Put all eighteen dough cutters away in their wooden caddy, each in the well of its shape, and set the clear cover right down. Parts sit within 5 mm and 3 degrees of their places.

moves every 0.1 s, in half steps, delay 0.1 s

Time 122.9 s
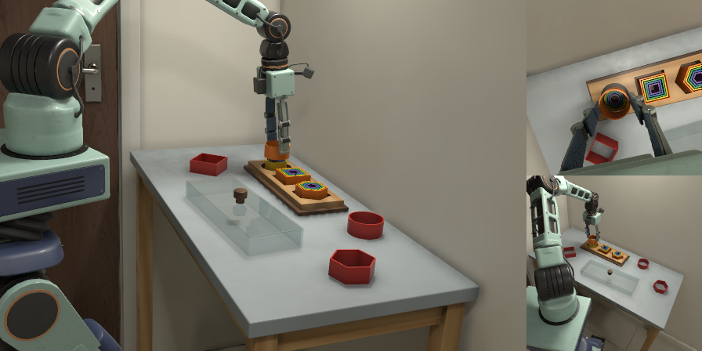C518 R515606642510599504538500407062e434502605

R500534500
R500534498
R500526498
R500520500
R500512502
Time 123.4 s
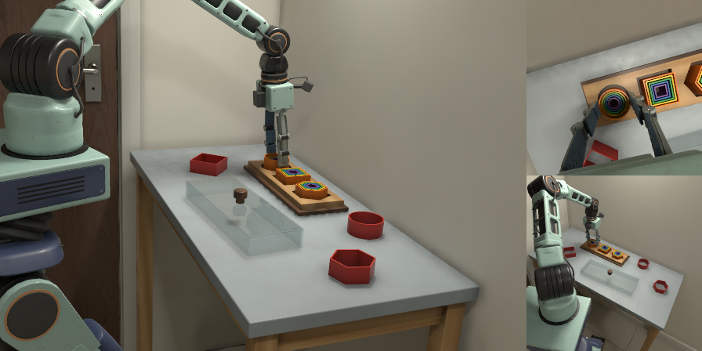C518 R515614641510599504538500407062e436505607

R500506502500500500510
hold
hold
hold
hold
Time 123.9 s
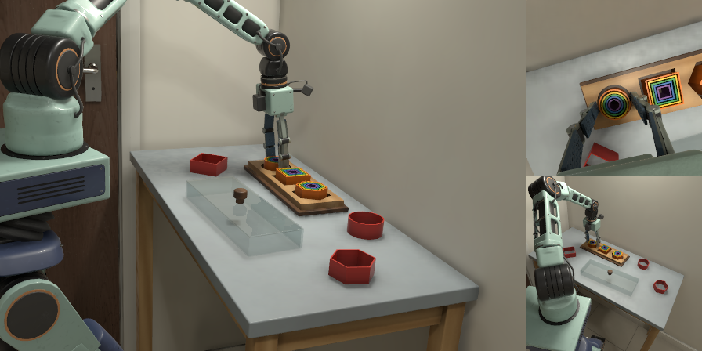C518 R515616642510599504538500407072e436506607

hold
R500480498
R496462499500502500500
R482454501500510500500
R463460504500518502500
R446474508499526504500e453484505
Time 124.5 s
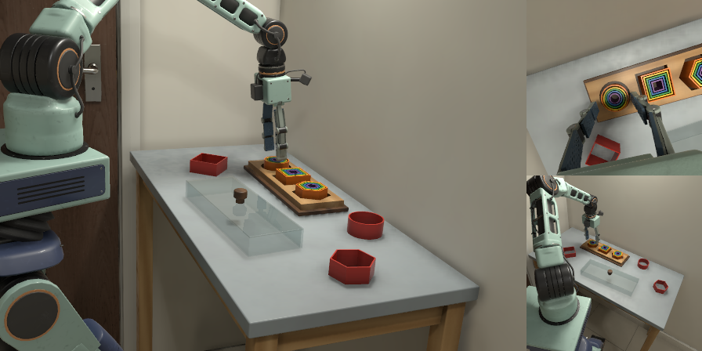C518 R512608642510599504533501406072e434502606

R434492508499532506514e450494510
R430500509499534506500e448494508
R428500507499536506500e450492506
R428502507499536508500e451494504
R430502507499534506500
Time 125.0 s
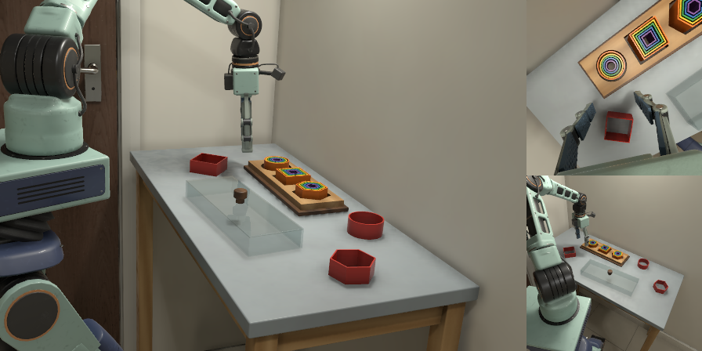C518 R494606644506600502502501400086e420499607

R426502509499534506500
R428502509499534506500
R440510507499530506500
R453520505499524506500
R471526504499514504500
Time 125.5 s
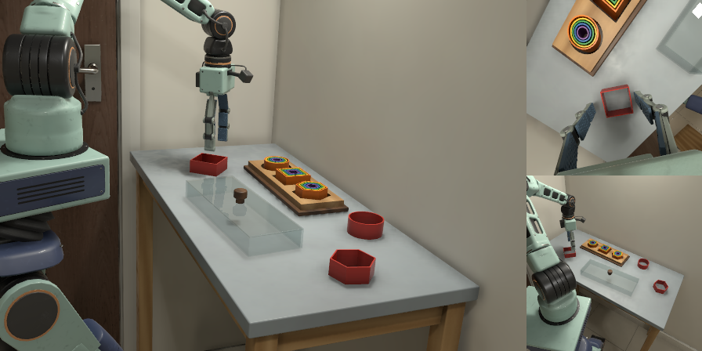C518 R476608646501600500472500404086e407497607

R488526500
R498516500
R500506500500500500500
hold
hold
hold
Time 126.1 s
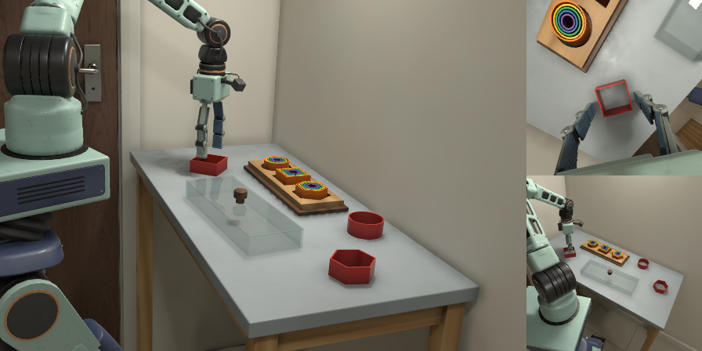C518 R473612646500600500467500405086e406499608

R500510500
R498522500
R498528500
R500526500
R500520500e501514508
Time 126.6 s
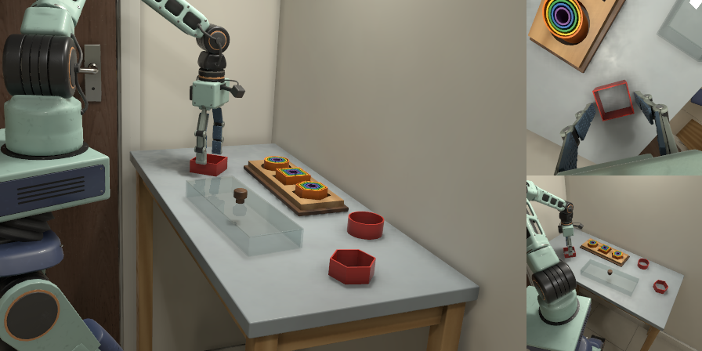C518 R473617646500600500467500405086e407501610

R500512500e497510506
hold
R500500500
R500500500500500500483
hold
R500502500
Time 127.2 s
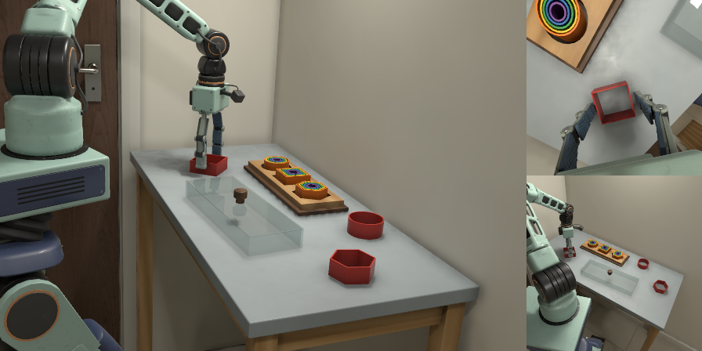C518 R473619646500600500467500405085e407503611

hold
hold
hold
R500484500
R504466499
R520450491500492500500
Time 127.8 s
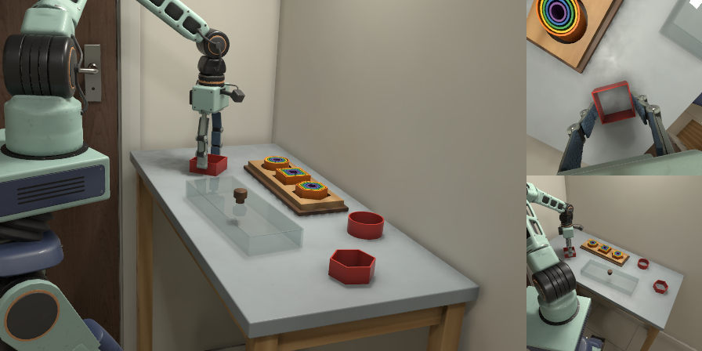C518 R473618646500600500467500405071e407502610

R538448480500484500500
R562454469500478500500
R577462460500470500500e551484486
R582472456500466500500e559492487
R584478455500466500500e563494486
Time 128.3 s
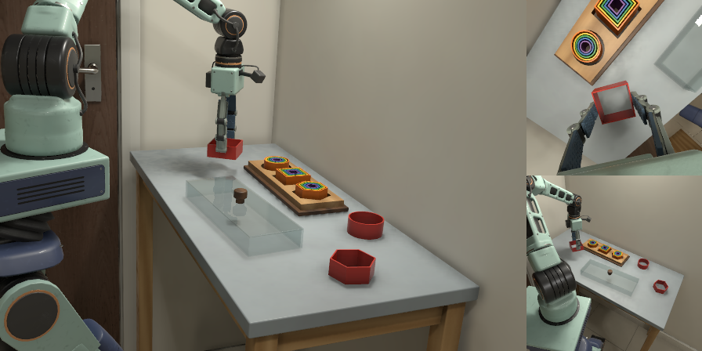C518 R485606639500600500484500401071e414496606

R584486455500466500500e565498486
R586490455500466500500
R584494456500468500500
R584492456500468498500
R575494461500470498500
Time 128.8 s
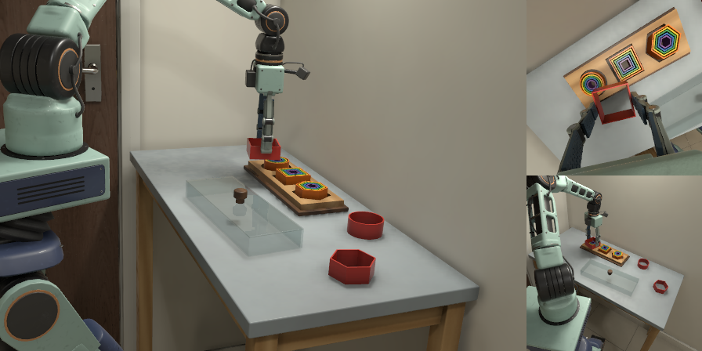C518 R508602627500600500516500401071e433496602

R564498468500474498500
R546510475500482498500
R529520484500490500500e524520502
R513522494500494500500
R504516499
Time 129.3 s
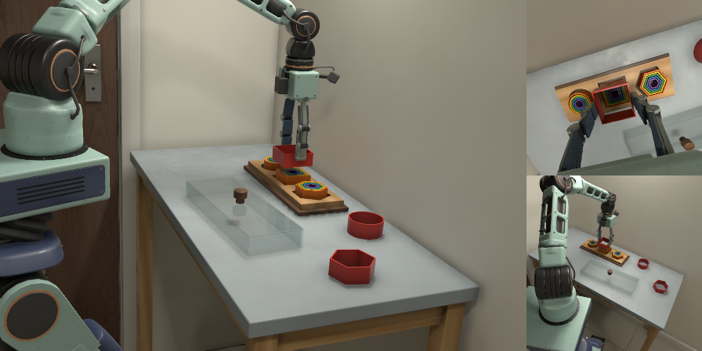C518 R524603619500600500537500407071e445499598

R500510498
hold
hold
hold
R500504500
R500510500
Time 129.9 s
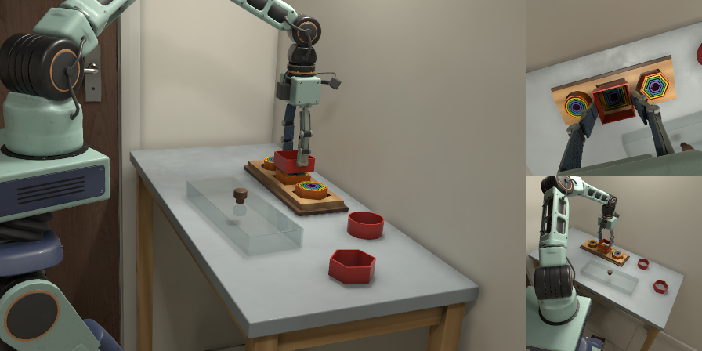C518 R524605619500600500538500407071e446501599

R500520500
R500526500
R500532500
R500532500
R500528500
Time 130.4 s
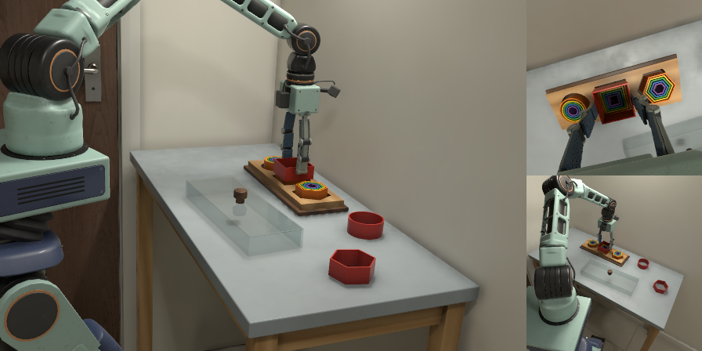C518 R524611619500600500538500407071e447503600

R500520500
R500512500
R500506500500500500511
hold
hold
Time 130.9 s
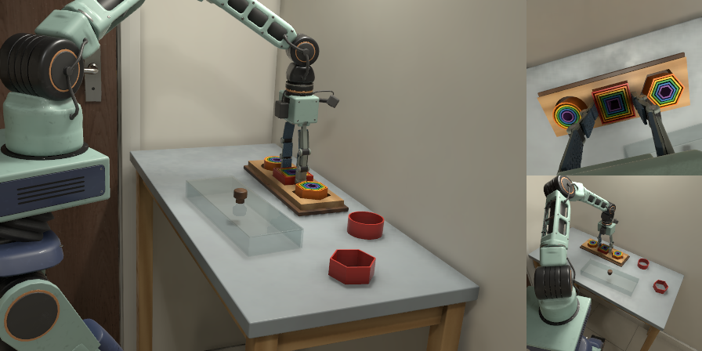C518 R524616619500600500538500407073e449505601

hold
hold
hold
R500480500
R501462494
R506454473500502500500
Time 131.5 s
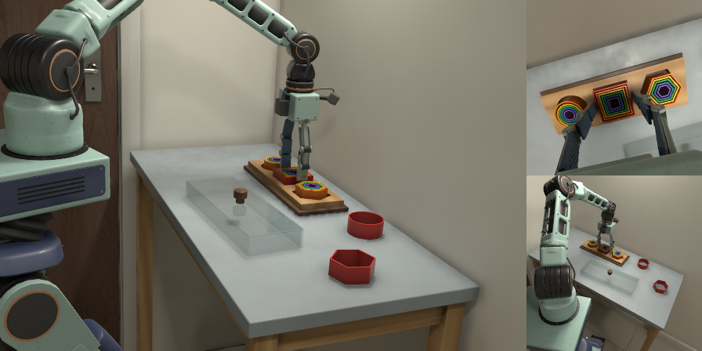C518 R524613619500600500538500407083e448504600

R510460449
R516476422500504500500e508474475
R519492402500506500504e517480472
R521500394500508502500e525482468
R523500394500508500500e527486468
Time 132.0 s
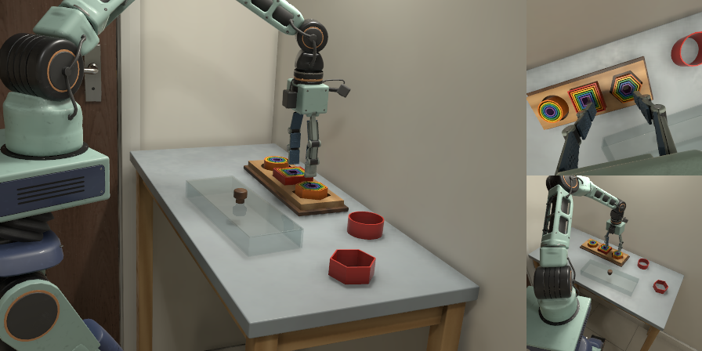C518 R528606600500600501534500406084e449497594

R523500392498508500500
R521500392498506500500
R520500396500506500500
R521500392500508500500
R522500396498508500500
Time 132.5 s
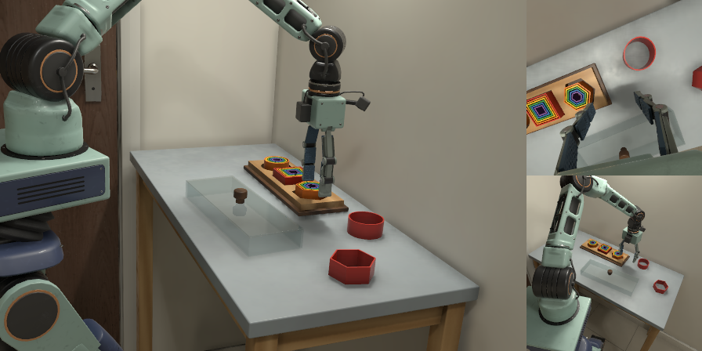C518 R534607570500600501527501404087e458493583

R521500394498506500500e534506465
R521500392498506500500
R521500394500508500500
R523500394500508500500
R523500394498506500500
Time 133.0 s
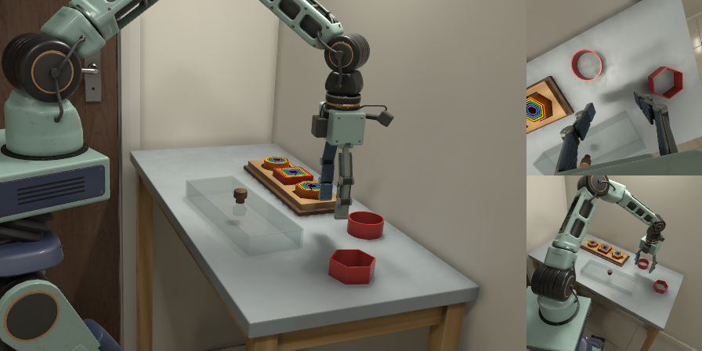C518 R540606541500600501521501402087e468494572

R521502392498506500500
R520504398500506500500e538520453
R518510412500506500500
R513518431498506500500
R507524459
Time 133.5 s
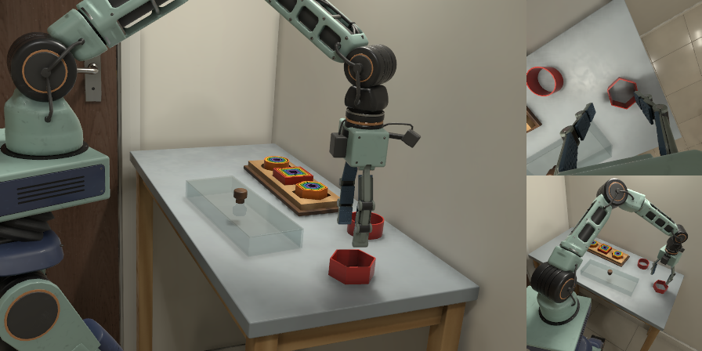C518 R546608515499600501515501401087e479499558

R502524484
R501514496
R500506500
hold
hold
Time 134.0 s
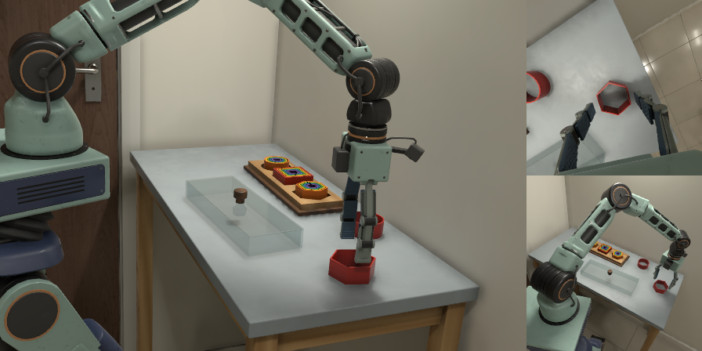C518 R546612511500600500514500401087e482502555

hold
R500510500
R500522500
R500530500
R500530500
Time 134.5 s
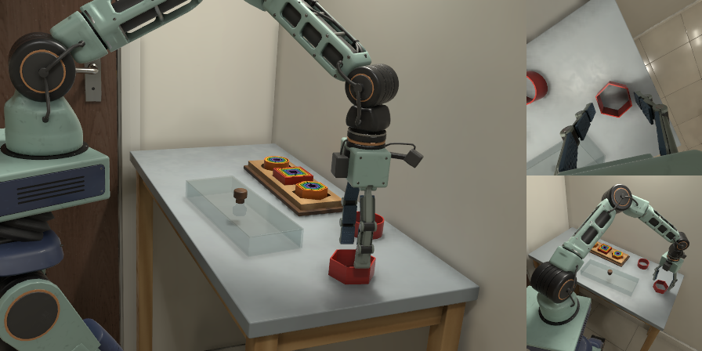C518 R546615511500600500514500401087e482503555

R500522500
R500512500
hold
hold
R500500500500500500483
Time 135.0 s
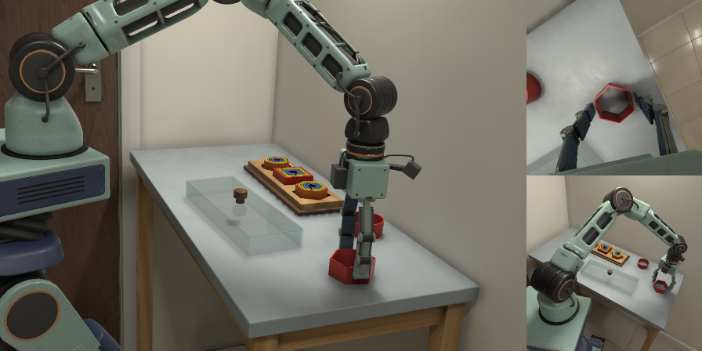C518 R546620511500600500514500401087e484505554

hold
hold
hold
hold
hold
R500482500
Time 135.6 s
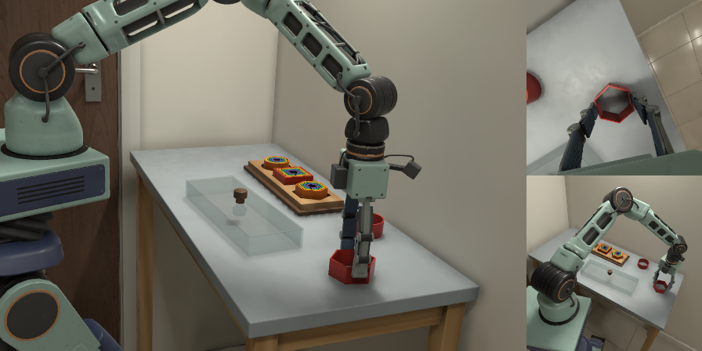C518 R546620511500600500514500401071e484505554

R499464504
R496454526500502500500
R494456550500506500500e472476536
R490468577500508500500e468480550
R487480593500508500500e465484555
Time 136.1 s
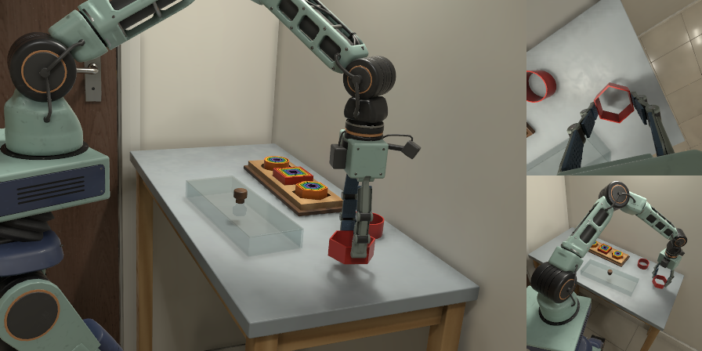C518 R545611517500600500512500401071e479500558

R486486599500508500500e465488555
R486486601500510502500e465490553
R484488601500510502500e466492551
R484490601502510500500e464494549
R486488599502508500500
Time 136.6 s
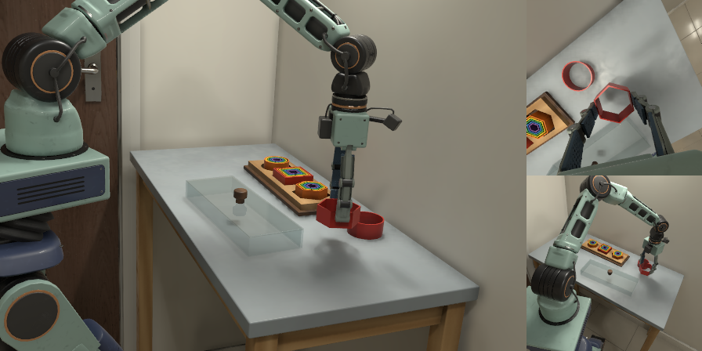C518 R541606544500600499503499400071e469496573

R486486601500508500500
R486488603500510500500
R484488603502510500500
R484488599502508502500
R487488597502508502500e472512538
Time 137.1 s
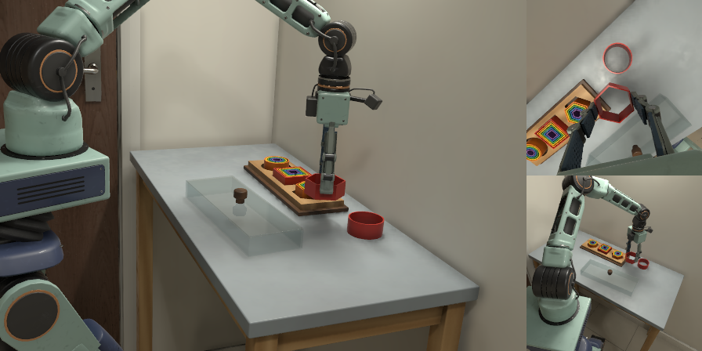C518 R537603571500600500494500400071e459496585

R488492589500508500500
R490496579500508500500
R491508555502506500500
R495520534
R497522518
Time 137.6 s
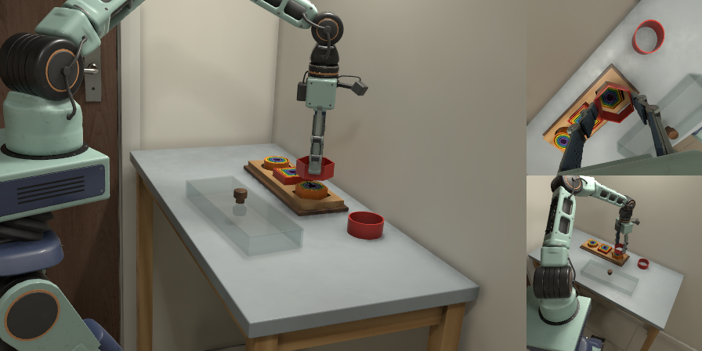C518 R534602593500600500487499401071e453499594

R499516508
R500508500
R500504498
R500502500
hold
